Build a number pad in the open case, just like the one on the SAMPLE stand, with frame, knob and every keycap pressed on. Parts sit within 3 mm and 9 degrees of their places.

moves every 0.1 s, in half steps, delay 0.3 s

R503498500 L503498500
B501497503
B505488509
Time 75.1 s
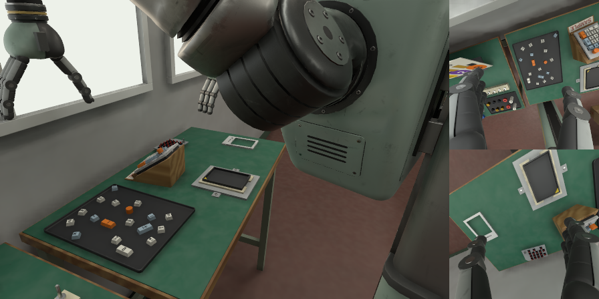C525 R496563474499600500431499428126t500425645i523574647m500574647r477574647e569470475 L411540382500600500570500572126t500576645i523426647m500426647r477426647e444459314

R503500500 B509477519
B514466528
B518456535
B521450540
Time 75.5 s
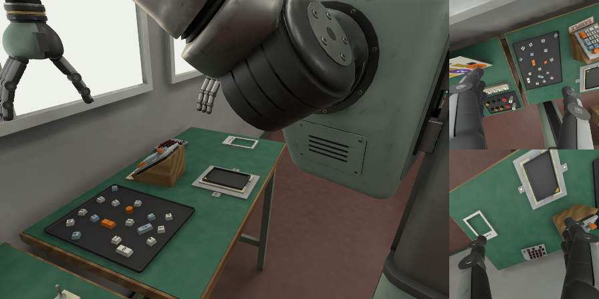C525 R495562475500600500432500426126t500425645i523574647m500574647r477574647e568470477 L411541381500600500568500573126t500576645i523426647m500426647r477426647e445459315

B524445545
B526441549
B526440550
B525443547
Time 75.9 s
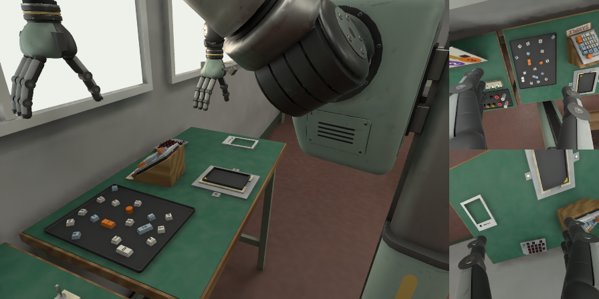C525 R489563488500600500441499419126t500425645i523574647m500574647r477574647e562470494 L416540385500600500560500580126t500576645i523426647m500426647r477426647e456459322

B524446545
B520453540
B516461532
B512470524
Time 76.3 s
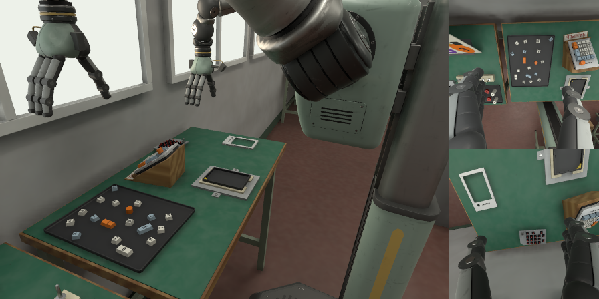C525 R478563501500600500453499412126t500425645i523574647m500574647r477574647e550470518 L421540389500600500548500588126t500576645i523426647m500426647r477426647e470459332

B508481516
hold
hold
hold
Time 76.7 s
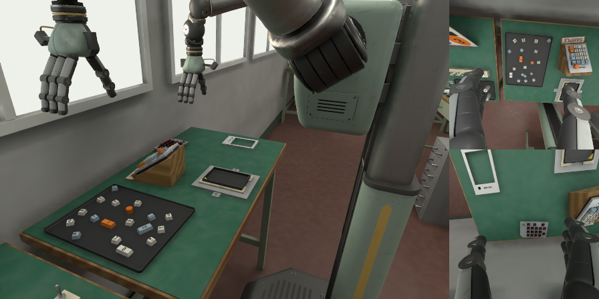C525 R471563508500600499461499408126t500425645i523574647m500574647r477574647e539470534 L424540392500600500540500592126t500576645i523426647m500426647r477426647e478459340

hold
hold
hold
Li500498499r500498499
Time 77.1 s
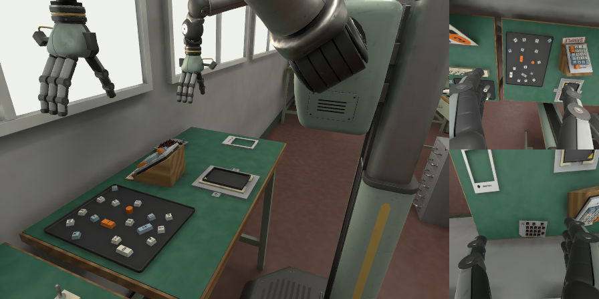C525 R470563508500600500462500407126t500425645i523574647m500574647r477574647e538470535 L424540391500600500539500592126t500576645i523426647m500426647r477426647e479459340

Li500491496r500491496
Li500483491r500483491
Li500481489r500481489
Li500480487r500480487
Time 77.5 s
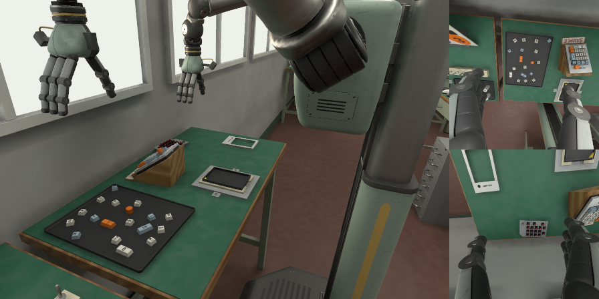C525 R470563509500600500462499408126t500425645i523574647m500574647r477574647e538470535 L424540392500600500539500592126t500576645i523425646m500426647r477425646e479459341

R503498501 Li500486490r500486490
hold
hold
Li500498498r500498498
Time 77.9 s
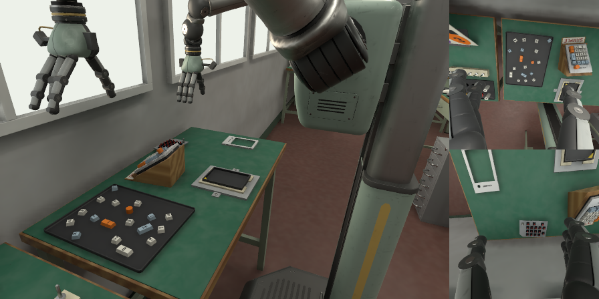C525 R470563508500600500462500408126t500425645i523574647m500574647r477574647e538470535 L424540391500600500539500592126t500576645i523403634m500426647r477403634e479459340

Ri500502499r500502499
Ri500510496r500510496 Li500497497r500497497
Ri500517491r500517491
Ri500516491r500516491 Li500497497r500497497
Ri500516490r500516490
Ri500515489r500515489
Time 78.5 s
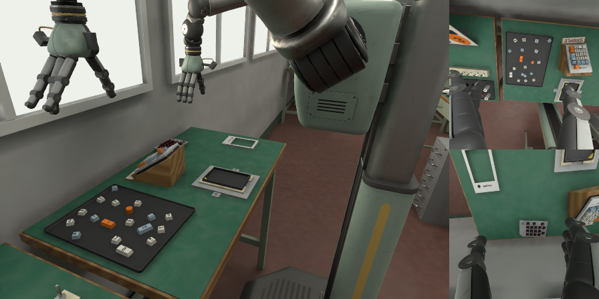C525 R470563508500600500462500408126t500425645i523576646m500574647r477576646e538470535 L424540391500600500539500592126t500576645i523400631m500426647r477400631e479459340

hold
hold
hold
R501500493t500504500m500497500 Lt500497500i500498498m500504500r500498498
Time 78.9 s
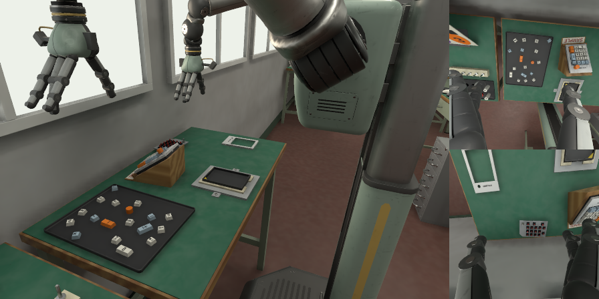C525 R470563508500600500462500408126t500424645i523597634m500574647r477597634e538470535 L424540391500600500539500592126t500576645i523400631m500426647r477400631e479459340

R498502487t500507500m500493500 Lt500493500m500507500
R497506479t500510500m500490500 Lt500490500m500510500
R495508476t500510500m500490500 Lt500489500m500510500r500497497
R494510474t500509500m500490500 Lt500490500i500497497m500510500
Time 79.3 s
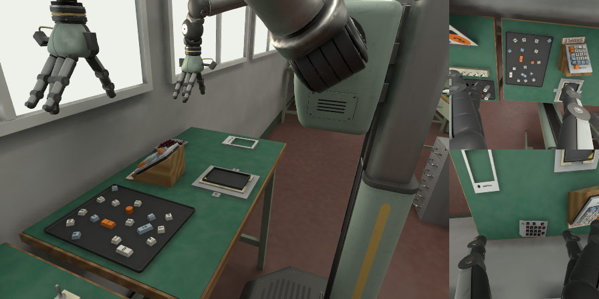C525 R470563508500600500462499408126t500425645i523602629m500573647r477602629e538470535 L424540391500600500539500592126t500575645i523400631m500427647r477400631e479459340

R492510475t500508500m500490500 Lt500492500m500511500
R492510475t500506499m500489499 Lt500494500m500511500
R492510475t500506499m500489499 Lt500494499m500511500
R492510475t500506499m500489499 Lt500494499m500511498
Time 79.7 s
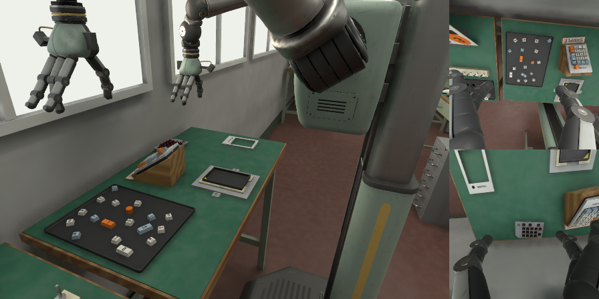C525 R469565503500600500462500408106t500437646i523602629m500561647r477602629e534471533 L424540391500600500539500592106t500563646i523401632m500439647r477401632e479459340

R493512477t500507500m500489495 Lt500493499m500511493
R491514478500496500500t500508500m500489491 Lt500492500m500511490
R489514478500486500500t500509500m500489487 Lt500491500m500511487
R489514478498456501500t500509497m500490489e482498478 Lt500491497m500510490
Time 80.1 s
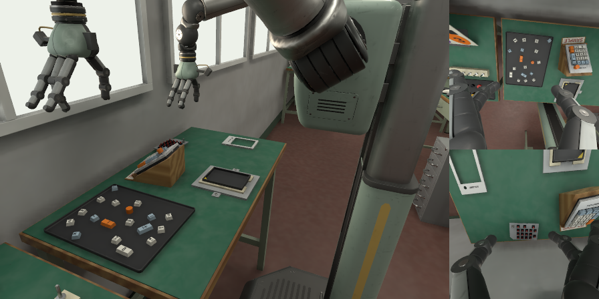C525 R467567498500600500462500408088t500443645i523602629m500549646r477602629e530473530 L424540391500600500539500592088t500557645i523401632m500451647r477401632e479459340

R490516480498424501500t500509494m500490493e485492474 Lt500491493m500510493
R489516483498410501500t500509491m500497497e484494472 Lt500491490m500510497
R488516484497406499500t500509488m500498499e481496469 Lt500491488m500506499
R486518485497406499500t500510489m500498500e480496468 Lt500490489m500505500
